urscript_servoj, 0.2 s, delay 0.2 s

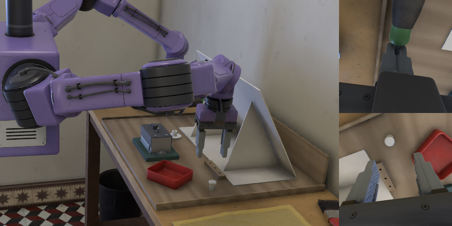R joints 111 39 68 99 -46 -90 -2, 511 -138 937, 0 7 -100, -99 10 1, 53. L joints 129 42 24 86 -35 -71 40, 553 372 886, 0 0 -100, 7 -100 0, 5. Torso joints 710. Base. Camera 29 -1315 1486, 28 90 -34, 96 -27 7
servoj([1.9329, 0.6870, 1.1850, 1.7342, -0.8092, -1.5781, -0.0411]) # right
rq_move(110) # right
servoj([2.2594, 0.7417, 0.4170, 1.4926, -0.6031, -1.2393, 0.6945]) # left
rq_move(241) # left
set_torso([0.710])
set_base([0.000, 0.000, 0.0000])

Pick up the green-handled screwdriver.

servoj([2.1431, 0.8206, 1.1828, 1.8452, -0.5257, -1.4268, 0.5548]) # right
rq_move(107) # right
servoj([2.5125, 0.8347, 0.4015, 1.6794, -0.5283, -1.4051, 0.6827]) # left
rq_move(254) # left
set_base([0.000, 0.000, 0.0002])
